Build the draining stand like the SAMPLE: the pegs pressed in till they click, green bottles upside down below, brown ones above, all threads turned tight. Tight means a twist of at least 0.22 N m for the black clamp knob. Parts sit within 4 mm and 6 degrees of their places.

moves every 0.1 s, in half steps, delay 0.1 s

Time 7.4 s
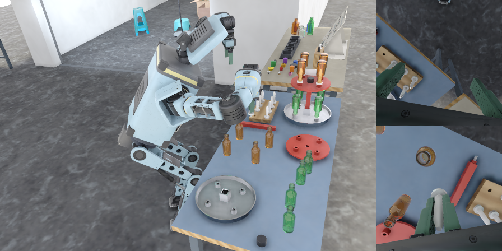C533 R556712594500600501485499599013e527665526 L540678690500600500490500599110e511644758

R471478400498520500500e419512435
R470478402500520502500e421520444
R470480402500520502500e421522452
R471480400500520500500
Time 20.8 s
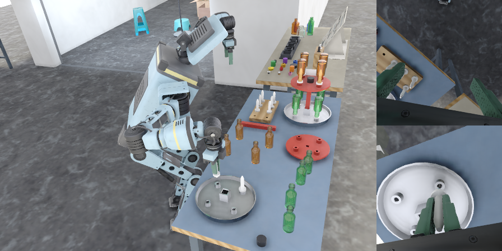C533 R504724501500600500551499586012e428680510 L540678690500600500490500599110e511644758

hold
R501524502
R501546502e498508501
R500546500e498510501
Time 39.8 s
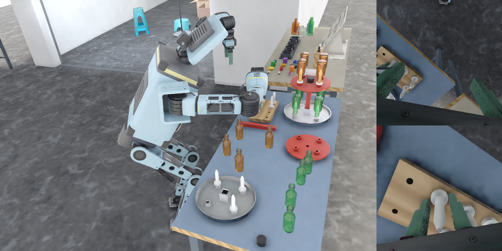C533 R574740648500600500468500595023e551688575 L540678690500600501490499599110e511644758

hold
hold
R500494500e500490498
R500466500e500476498
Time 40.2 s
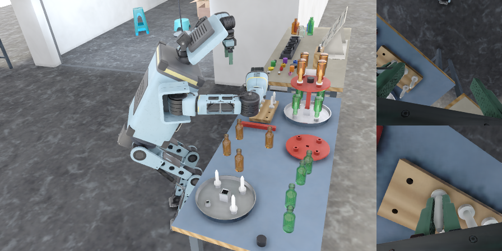C533 R574740648500600500468500595013e551688575 L540678690500600501490499599110e511644758

R500440500e501466502
R500454502
R498484500
R500498500
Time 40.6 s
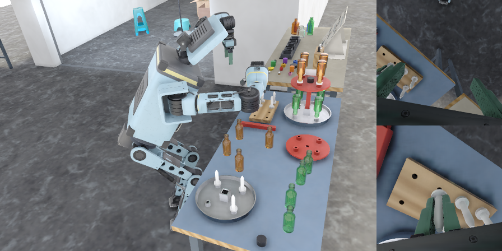C533 R574731648500600500468500595012e552683575 L540678690500600501490499599110e511644758

hold
R500496498
R495474488
R488450472
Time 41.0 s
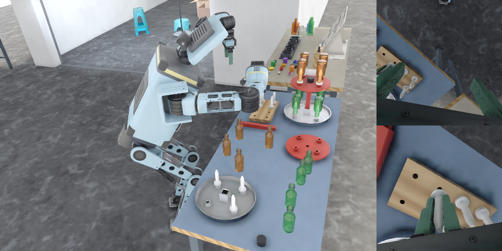C533 R574730647500600500468500595012e552683575 L540678690500600501490500599110e511644758

R478442445500504500500
R470448423500508500500
R463460409500510500500e475478409
R462470404500512502500
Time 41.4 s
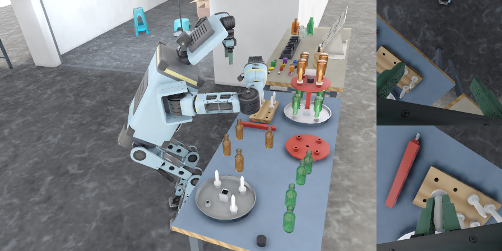C533 R569718634501600500472500596012e549678564 L540678690500600500490500599110e511644758

R461476400500512502500
R459478399500512502500
R461478400500510502500
R461480400500510500500
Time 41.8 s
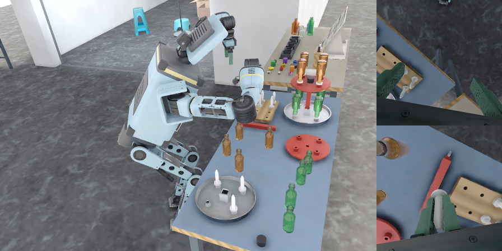C533 R559712610500600501481499598012e538676538 L540678690500600500490500599110e511643758

R460480402498512500500
R461480400498512501500
R461480400500510502500e421496421
R460480402500510502500e413496427
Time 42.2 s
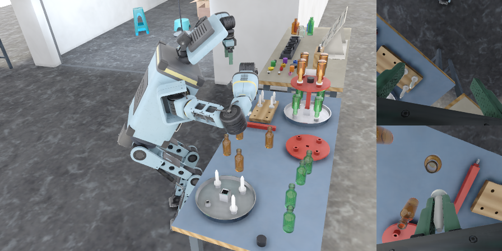C533 R552708591500600500489500599012e527676524 L540678690500600500490500599110e511643758

R459480399500512502500
R459480399500512502500
R460482402500510500500
R458486401498510500500
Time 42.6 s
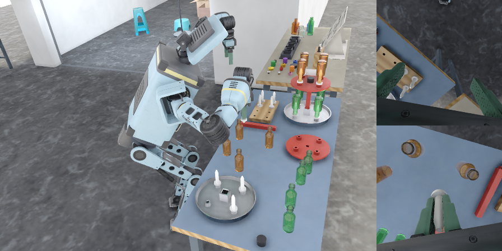C533 R543704569500600501497499600012e507676510 L540678690500600500490500599110e511644758

R456490403498510500500
R454494402500510502500
R454498402500512502500
R454500402500512500500
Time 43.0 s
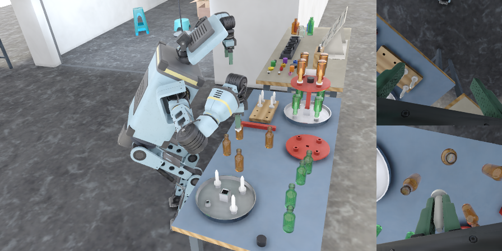C533 R533702547500600501505499600012e483679501 L540678690500600500490500599110e511644758

R455500405500510500500
R454500402498510501500
R454502402498512501500e409498509
R453504404500512500500e405480516
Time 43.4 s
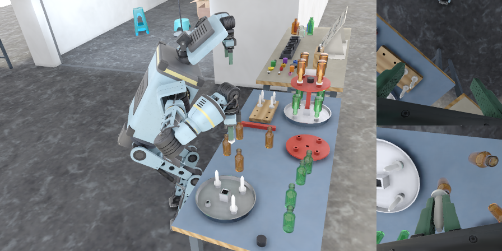C533 R523702525500600500513500599012e461681500 L540678690500600500490500599110e511644758

R451506404500510500500e404460524
R451508406498510500500e412448530
R451518408498512500500e422444534
R448530411500512500500e433446537
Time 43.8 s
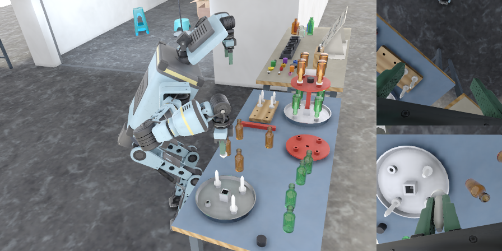C533 R511704502500600501523500597012e437670507 L540678690500600500490500599110e511643758

R446540417500510500500e447470530
R447548423498510500500
R451554432498508500500
R457556442500506500500
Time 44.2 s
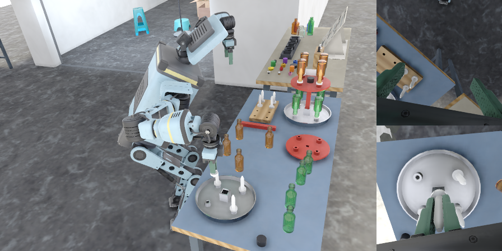C533 R499714485500600500530500595012e427667512 L540678690500600500490500599110e511643758

R462552452
R469546459
R483528477
hold
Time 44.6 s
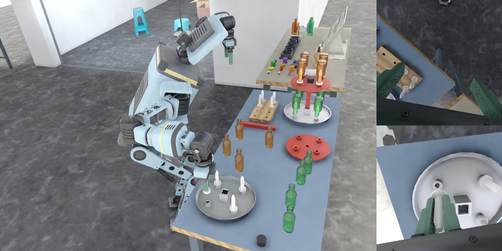C533 R492724476500600501531499595012e425669513 L540678690500600501490500599110e511644758

hold
hold
R501522502
R501544502e499518498
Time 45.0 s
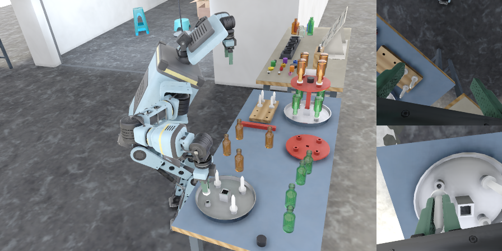C533 R492724476500600500531500595012e425669513 L540678690500600501490500599110e511644758

R500544500
R500534500
R500530500
R502530500
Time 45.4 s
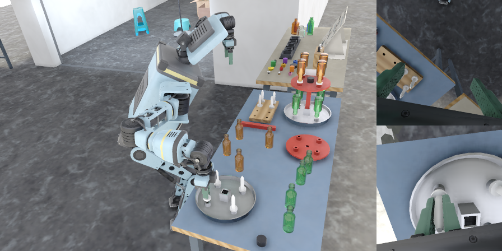C533 R492734476500600501531500595012e425672513 L540678690500600501490499599110e511643758

R502536500
R502542500
R502538500500500500500
hold
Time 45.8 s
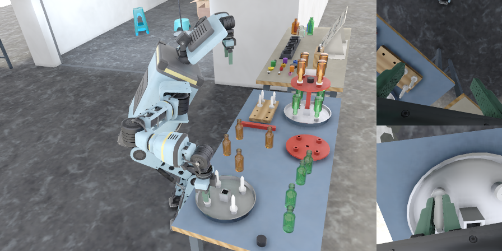C533 R492737476500600500532500595012e425673513 L540678691500600500490500600110e511643758

R502532500
hold
R502530500
R502516500
R502502500502500500519
R502500500
hold
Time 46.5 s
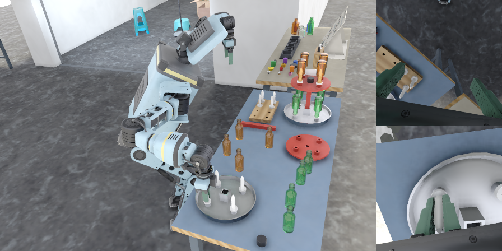C533 R492737476500600500532500595012e425673513 L540678690500600501490500599110e511644758

R500498502
R498492500e498504501
R498468500e495500503
R500438500e497488503
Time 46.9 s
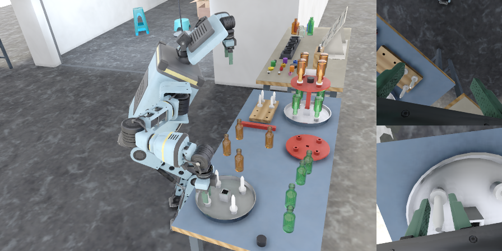C533 R492736476500600500532500595031e425673513 L540678690500600501490499599110e511644758

R500414500e499478504
R500404502e503474503
R500418502e504480501
R498442500
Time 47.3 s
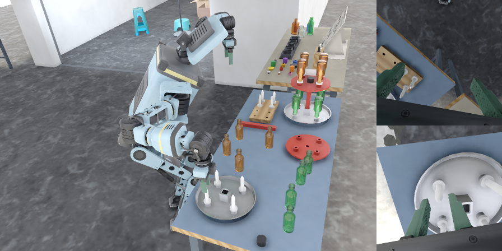C533 R492720477500600500532500595031e425669514 L540678690500600501490499599110e511644758

R500472498
hold
R500500500
hold
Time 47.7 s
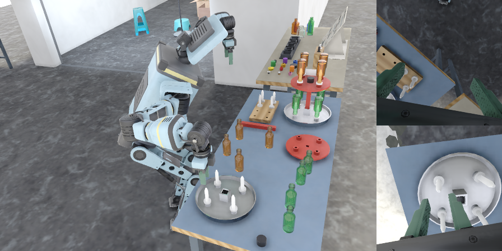C533 R492712476500600500532500595031e425667514 L540678690500600501490499599110e511643758

hold
B501499496
B503496488
B505493479
B507491470
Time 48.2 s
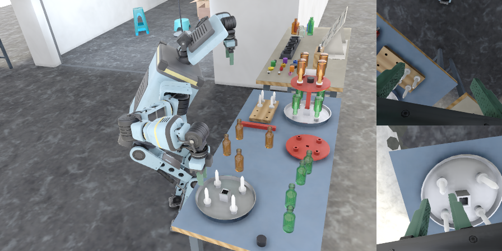C533 R489711475500600500534500594031e424667513 L542678687500600500492500600110e514643756

B509488462
B510486455
B512484449
B513482442
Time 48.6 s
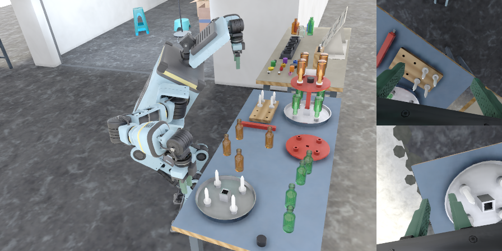C533 R469712463500600500547500588031e410667511 L553678666500600500507500600110e535643737

B514480436
B515478432
B517477427
B517476424
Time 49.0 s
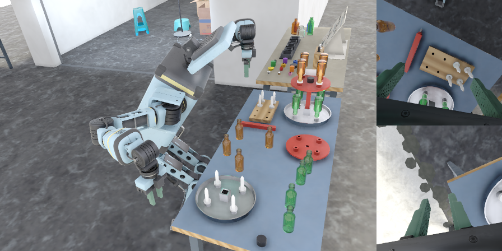C533 R442712454500600500562500578031e395667511 L561678638500600500525500597110e554643716

B517475421
B518474419
B518474420
B518474419
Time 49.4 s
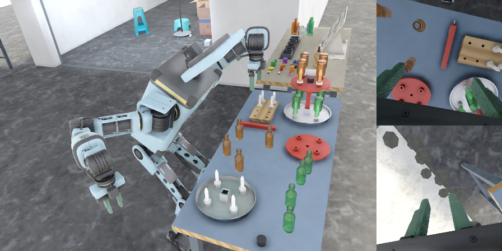C533 R405712448500600500579500561031e373667516 L564678599500600500547499588110e576643676

B517475421
B517475422
B516476426
B515478430
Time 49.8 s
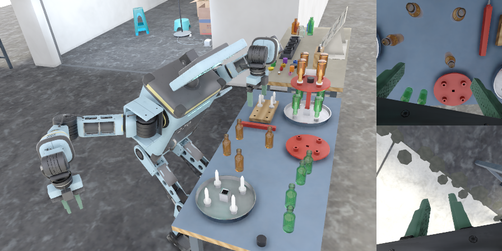C533 R362712453500600500593500537031e347667528 L557678555500600500569499572110e589643621

B514480436
B513482441
B512484447
B511485454
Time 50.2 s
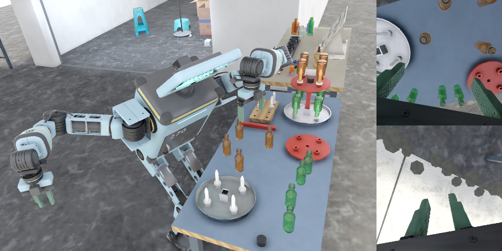C533 R338712462500600500598500522031e337667537 L546678531501600500580499560110e589643595

B509488461
B507491470
B505493478
B503496486
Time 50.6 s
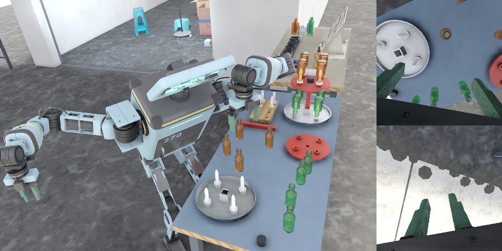C533 R322712470500600500599500511031e329667546 L537678515501600500586499550110e587643571

hold
hold
hold
hold
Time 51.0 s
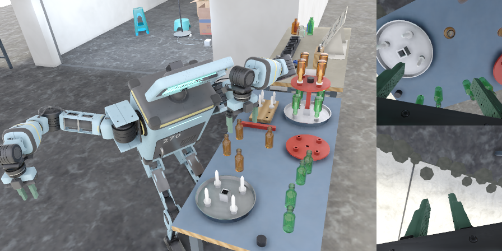C533 R320712472500600500600500509031e328667548 L536678513501600500587499549110e586643567

hold
L535520490500498500460
L572540483500496500460
L589550481500496500460
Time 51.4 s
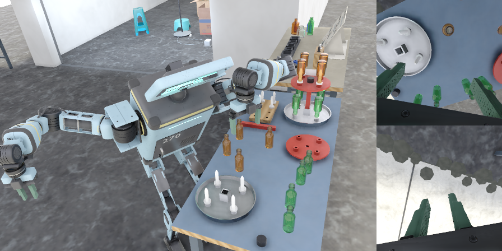C533 R320712472500600500600500509031e328667548 L541681512501600500587499550102e587645568

L587550480500496500460
L585548480500494500470e523534524
L583546479500492500500e518528521
L585546480e516530518
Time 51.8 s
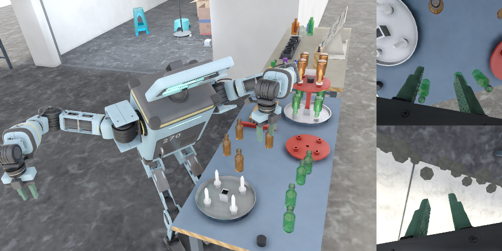C533 R320712472500600500600500509031e328667548 L560692508500600501585500553050e593654573

L585546480498498500500e515530516
L583548481
L583548481
L583550481
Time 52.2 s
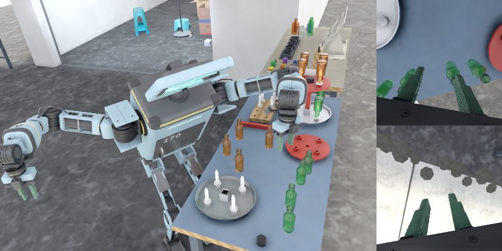C533 R320712472500600500600500509031e328667548 L578702503500600500584500555050e597661576

L577550482
L555546487
L531538493
L513522497
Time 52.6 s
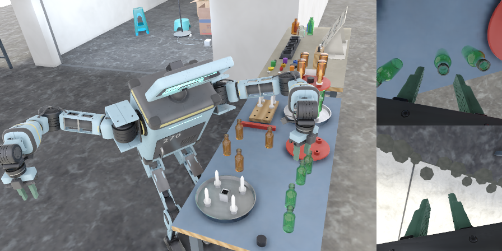C533 R320712472500600500600500509031e328667548 L593713500500600500584500555050e598667576

hold
hold
hold
hold
L503524503
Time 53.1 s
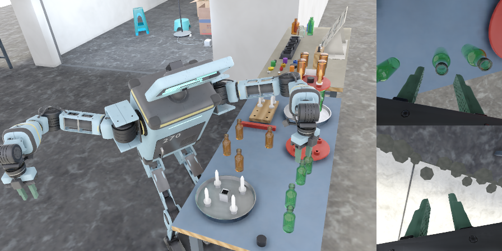C533 R320712472500600500600500509031e328667548 L594715500500600500584500555050e598668576

L505548505
L505552505e504516507
L502540500e501508502
L498522500
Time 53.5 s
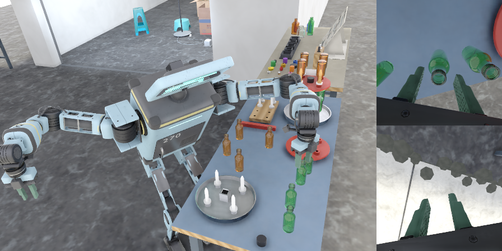C533 R320712472500600500600500509031e328667548 L595723501500600500584500555050e599671577

L498506500
hold
L500500500500498500460
L500500500500498500460
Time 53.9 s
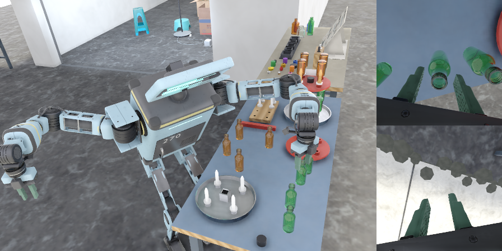C533 R320712472500600500600500509031e328667548 L594725501500600500583500555043e599672577

L500500500500500500460
L500500500500500500471
hold
hold
R506496499500500500534 L500496500
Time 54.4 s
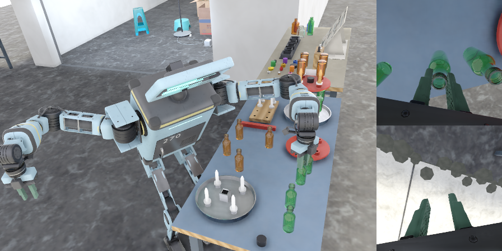C533 R320712472500600500600500509031e328667548 L594725501500600500583500555022e599672577

R540482495 L500470500
R578466492 L498440500500500502500
R596458493503498497500 L483420494493502511500
R598456493504498491500 L462418489488502522500
